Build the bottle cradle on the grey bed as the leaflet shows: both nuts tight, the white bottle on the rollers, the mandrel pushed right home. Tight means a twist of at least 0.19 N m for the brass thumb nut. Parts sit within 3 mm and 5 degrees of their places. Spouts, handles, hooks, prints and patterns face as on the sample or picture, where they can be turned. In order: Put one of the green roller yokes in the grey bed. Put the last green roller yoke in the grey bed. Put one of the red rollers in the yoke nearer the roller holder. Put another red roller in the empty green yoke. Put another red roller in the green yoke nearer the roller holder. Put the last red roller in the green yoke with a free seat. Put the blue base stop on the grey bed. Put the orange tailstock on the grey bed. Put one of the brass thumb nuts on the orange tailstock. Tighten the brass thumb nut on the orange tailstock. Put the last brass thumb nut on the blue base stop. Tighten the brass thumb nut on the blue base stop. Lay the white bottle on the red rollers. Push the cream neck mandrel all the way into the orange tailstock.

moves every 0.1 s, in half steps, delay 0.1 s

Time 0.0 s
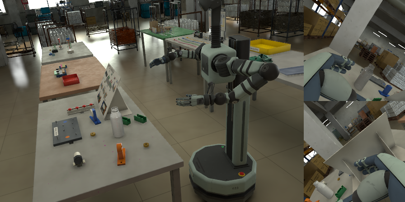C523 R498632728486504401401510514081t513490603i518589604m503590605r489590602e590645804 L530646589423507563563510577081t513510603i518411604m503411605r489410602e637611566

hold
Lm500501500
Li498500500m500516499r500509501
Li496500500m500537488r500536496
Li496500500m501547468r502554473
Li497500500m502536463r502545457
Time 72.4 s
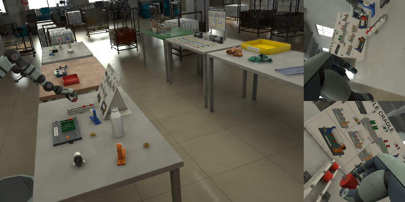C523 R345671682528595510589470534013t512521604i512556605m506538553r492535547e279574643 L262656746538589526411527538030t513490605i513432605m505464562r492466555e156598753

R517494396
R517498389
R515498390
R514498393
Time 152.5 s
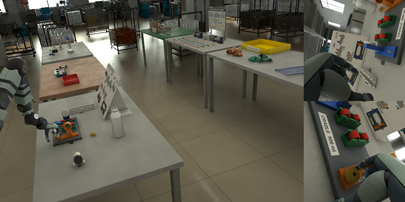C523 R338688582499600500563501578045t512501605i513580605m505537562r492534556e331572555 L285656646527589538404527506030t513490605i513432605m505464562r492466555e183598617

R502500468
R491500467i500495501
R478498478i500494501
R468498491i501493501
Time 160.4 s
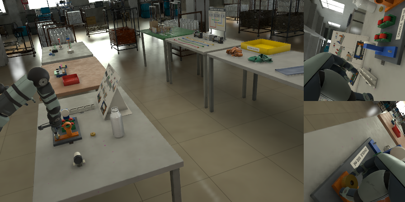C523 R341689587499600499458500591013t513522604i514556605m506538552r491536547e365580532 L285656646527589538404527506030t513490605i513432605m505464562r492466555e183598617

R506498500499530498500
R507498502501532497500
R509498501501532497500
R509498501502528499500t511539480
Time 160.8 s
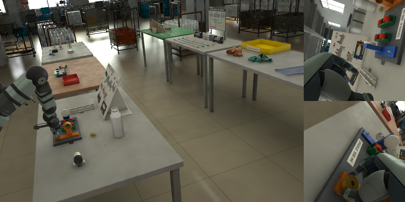C523 R340689587499600499480501598012t508522604i515556605m506538552r491536547e363579533 L285656646527589538404527506030t513490605i513432605m505464562r492466555e183598617

R506498500500518500500
hold
hold
R506498500499510498500
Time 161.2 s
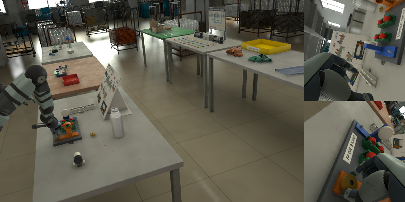C523 R341689587499600499493501600012t509522604i514556605m506538552r491536547e362578534 L285656646527589538404527506030t513490605i513432605m505464562r492466555e183598617

R506498500499520498500
R504498501500524500500
R506498500502524499500t512539479
R506498500501516497500
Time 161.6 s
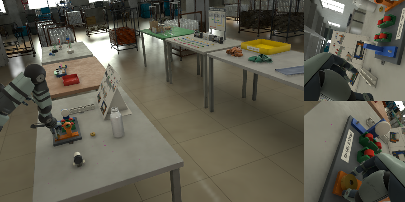C523 R341689587499600499504501600012t508522604i515556605m506538552r491536547e360577537 L285656646527589538404527506030t513490605i513432605m505464562r492466555e183598617

hold
Rt514539479
R506498498500502500500
R506498498500504500500
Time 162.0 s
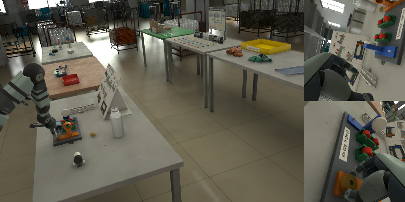C523 R341689587500600500511501599012t508522604i515555605m506538552r491536547e358577538 L285656646527589538404527506030t513490605i513432605m505464562r492466555e183598617

R504498499500514500500t514540479i506463479
R502498499500526500500e476494524
R502498499499532498500
R502498499499532498500
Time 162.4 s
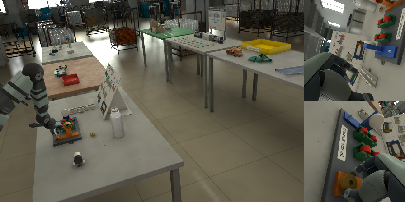C523 R341689587499600500520501598013t509522604i514556605m506538552r491536547e356576540 L285656646527589538404527506030t513490605i513432605m505464562r492466555e183598617

R502498499500522500500t515540478i507464479
hold
hold
R502498499500496500500t514532487i504471487
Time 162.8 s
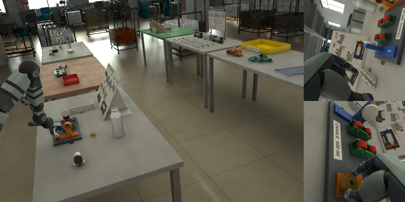C523 R341689587499600499534501594013t508522604i514555605m506538552r491536547e350575545 L285656646527589538404527506030t513490605i513432605m505464562r492466555e183598617

R502498499499492498500t505512497i501489497
R504498499499492498500t499500500i500501500
R501498497500490500500t499500500
R501500497500490500500t500500499i500501500
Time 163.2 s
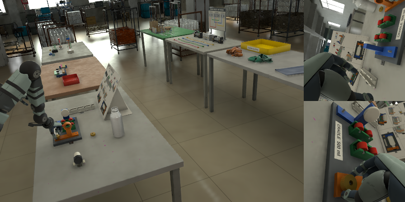C523 R341689587500600499529501596015t508519604i514556605m506538552r491536547e352575544 L285656646527589538404527506030t513490605i513432605m505464562r492466555e183598617

R501498497500492500500i500501500
R501496497t500499499i500503500
R501492496500498500500t501494500i500507500m500499503r500499502
R499494496t503491500i499510500m500498506r500499504
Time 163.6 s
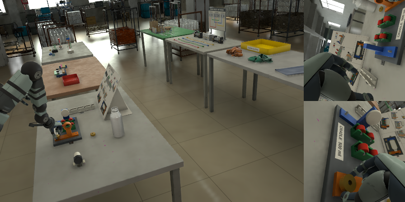C523 R342689587500600499524501597018t508518604i514558605m506538552r491536547e354575542 L285656646527589538404527506030t513490605i513432605m505464562r492466555e183598617

Rt504493501m500499507r500499504
Rt503497501i499504500m500499506r500499505
Rm500500504r501499505
R499498498t501501500m500500503
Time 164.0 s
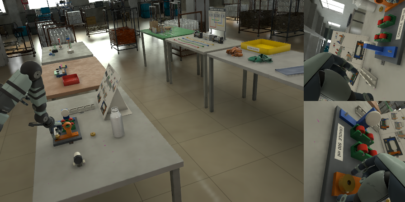C523 R342688587500600499523501597029t511510604i513568605m506536559r491535551e354575541 L285656646527589538404527506030t513490605i513432605m505464562r492466555e183598617

R499492498i500499500
R502482499502500499500r500500501
R506466504505500496500
R507450510509500495500
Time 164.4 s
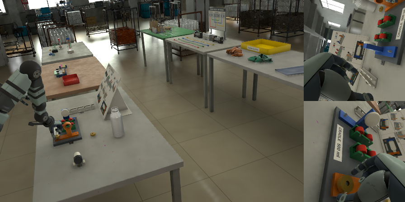C523 R342686587500600500523500597028t512511604i513567605m506536562r492534555e353573540 L285656646527589538404527506030t513490605i513432605m505464562r492466555e183598617

R512432517515500493500
R518420524520500491500
R523414526526500489500
R524412528528500489500
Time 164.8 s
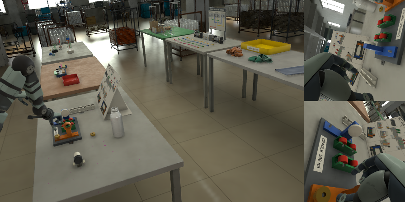C523 R345672592505599510523489597028t512511604i513567605m506536562r492534555e351565531 L285656646527589538404527506030t513490605i513432605m505464562r492466555e183598617

R525410532528500489500
R525412532528500489500
R521422527524500490500e504490459
R518434522520500489500e503494470
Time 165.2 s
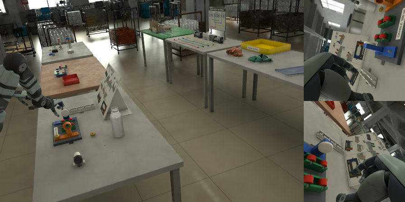C523 R350653600513594531521467592028t512511604i513567605m506536562r492534555e350559520 L285656646527589538404527506030t513490605i513432605m505464562r492466555e183598617

R514452517515500493500e500496481
R507470510510500497500e501498491
R503484503506500498500
hold
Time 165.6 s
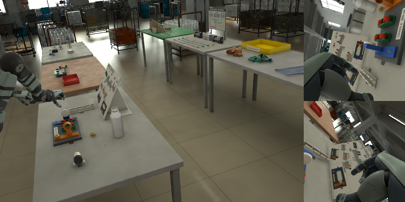C523 R354642604518589541519456588028t512511604i513567605m506536562r492534555e350558514 L285656646527589538404527506030t513490605i513432605m505464562r492466555e183598617

hold
R499500498
hold
B500499497
B499498489
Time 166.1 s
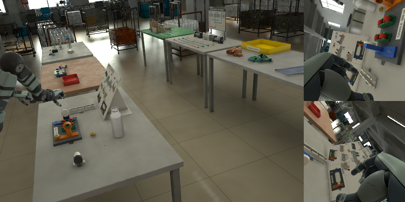C523 R354641604519589542519455587028t512511604i513567605m506536562r492534555e350558514 L285656646527589538404527506030t513490605i513432605m505464562r492466555e183598617

B498495477
B497493465
B496491454
B496489444
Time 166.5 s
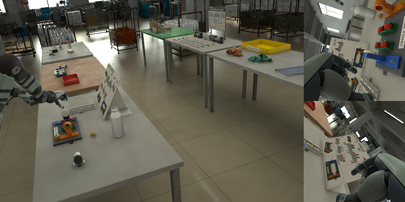C523 R362641594522589540526455585028t512511604i513567605m506536562r492534555e351558506 L298656641530589535405527514030t513490605i513432605m505464562r492466555e191598619

B495487437
B494486432
B494485427
B494485425
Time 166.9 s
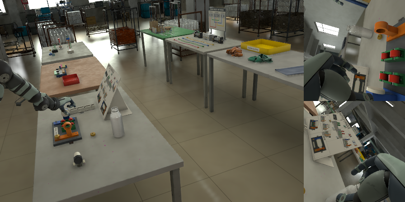C523 R380641566530589535542455578028t512511604i513567605m506536562r492534555e351558483 L326656624536589529409527533030t513490605i513432605m505464562r492466555e216598625

B494485425
B494485427
B494486431
B494487437
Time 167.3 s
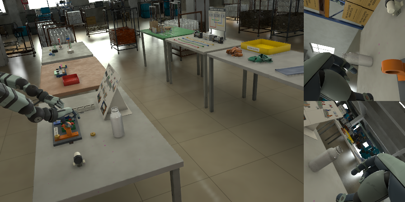C523 R393641529537589528559455567028t512511604i513567605m506536562r492534555e346558456 L354656599542589520419527553030t513490605i513432605m505464562r492466555e247598625

B495489444
B496490453
B497493465
B499495476
